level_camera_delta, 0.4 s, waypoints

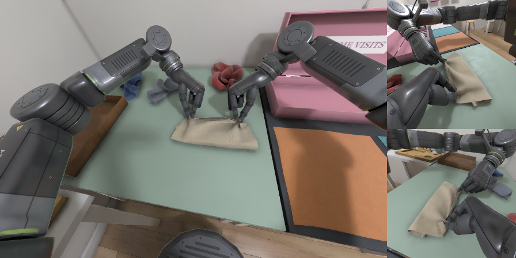R 117 307 275, -8 88 -46, -98 1 19, 0, tips 15 38 126, 17 51 126, 6 45 63, -10 43 56, -22 42 51. L -31 305 301, -9 88 -46, -98 0 18, 0, tips 14 -39 125, 16 -52 126, 7 -45 63, -10 -43 56, -22 -42 51. Base. Head 12 32. Camera 1115, -6 79 61, 100 7 0

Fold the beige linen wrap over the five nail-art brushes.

R502502505t502527489i504477489m500500501r500500500l501499500 L500502505500500500501t504476490i505524489m500500500r500500500l500500500 B500500500
